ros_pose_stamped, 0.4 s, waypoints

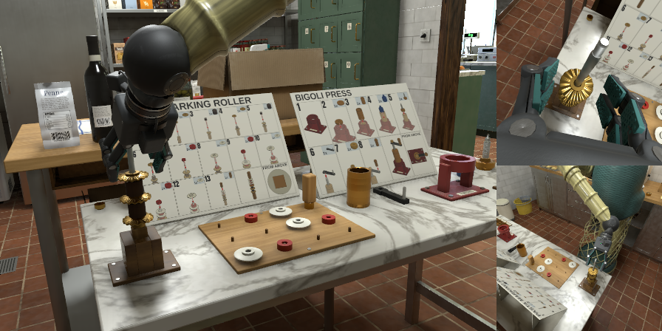R 634 444 203, 64 30 -71, 43 -90 1, 66. Camera -57 331 373, 96 -11 -27, -13 -99 -4
pose: {position: {x: 0.6341, y: 0.4443, z: 0.2032}, orientation: {x: -0.901, y: -0.203, z: -0.375, w: 0.081}}
gripper: {position: 0.0656}

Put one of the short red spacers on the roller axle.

pose: {position: {x: 0.6166, y: 0.3861, z: 0.1932}, orientation: {x: -0.900, y: -0.203, z: -0.375, w: 0.083}}
